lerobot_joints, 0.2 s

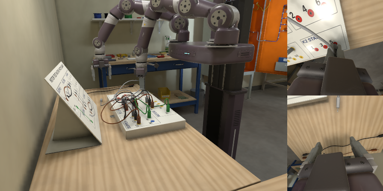R joints 21 59 11 74 -1 35 -113, 514 -366 941, 1 -1 -100, 100 5 0, 94. L joints -58 69 -5 92 1 24 28, 294 -192 897, -1 0 -100, -49 -87 0, 12. Torso joints 836. Base. Camera 635 876 1210, -29 -90 -31, -95 32 -3
{"right_j1.pos": 21.0, "right_j2.pos": 58.7, "right_j3.pos": 10.9, "right_j4.pos": 74.5, "right_j5.pos": -0.5, "right_j6.pos": 35.4, "right_j7.pos": -113.3, "right_grip.pos": 100, "left_j1.pos": -58.2, "left_j2.pos": 68.7, "left_j3.pos": -4.7, "left_j4.pos": 92.4, "left_j5.pos": 1.1, "left_j6.pos": 23.9, "left_j7.pos": 27.9, "left_grip.pos": 12, "t1.pos": 836.1, "forward.pos": 0.0, "left.pos": 0.0, "turn_left.pos": 0.0}

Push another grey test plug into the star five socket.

{"right_j1.pos": 21.0, "right_j2.pos": 58.8, "right_j3.pos": 10.9, "right_j4.pos": 74.4, "right_j5.pos": -0.5, "right_j6.pos": 35.4, "right_j7.pos": -113.3, "right_grip.pos": 100, "left_j1.pos": -58.3, "left_j2.pos": 69.4, "left_j3.pos": -4.7, "left_j4.pos": 91.8, "left_j5.pos": 0.4, "left_j6.pos": 23.6, "left_j7.pos": 28.6, "left_grip.pos": 0, "t1.pos": 836.0, "forward.pos": 0.1, "left.pos": -0.1, "turn_left.pos": 0.0}
